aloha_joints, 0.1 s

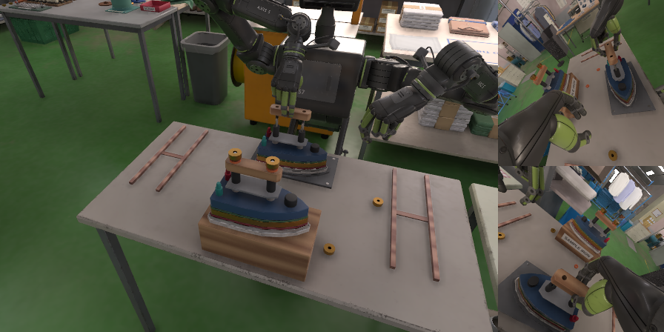R joints 146 23 -105 122 101 -74 95, 356 -23 201, 0 1 -100, 100 1 0, 23, tips 16 29 124, 23 67 125, 6 67 125, -10 43 56, -22 42 51. L joints 105 57 -71 93 118 -86 -20, 446 218 222, -4 -2 -100, -40 92 0, 29, tips 15 -25 124, 23 -68 125, 6 -69 126, -10 -40 66, -21 -39 59. Torso joints 235. Base. Camera 1165 142 667, -72 -26 -64, -34 94 0
[1.825, 0.988, -1.246, 1.630, 2.062, -1.507, -0.352, 0.30, 0.015, -0.025, 0.124, 0.023, -0.068, 0.125, 0.006, -0.069, 0.126, -0.010, -0.040, 0.066, -0.021, -0.039, 0.059, 2.540, 0.407, -1.825, 2.135, 1.756, -1.300, 1.659, 0.24, 0.016, 0.029, 0.124, 0.023, 0.067, 0.125, 0.006, 0.067, 0.125, -0.010, 0.043, 0.056, -0.022, 0.042, 0.051, 0.235, 0.000, 0.000, 0.000]

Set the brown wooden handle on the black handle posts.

[1.825, 0.988, -1.246, 1.630, 2.062, -1.508, -0.352, 0.30, 0.015, -0.025, 0.124, 0.023, -0.068, 0.125, 0.006, -0.069, 0.126, -0.010, -0.040, 0.066, -0.021, -0.040, 0.059, 2.529, 0.408, -1.833, 2.155, 1.733, -1.285, 1.686, 0.08, 0.017, 0.047, 0.119, 0.022, 0.057, 0.122, 0.005, 0.058, 0.121, -0.010, 0.042, 0.056, -0.022, 0.042, 0.051, 0.235, 0.000, 0.000, 0.000]
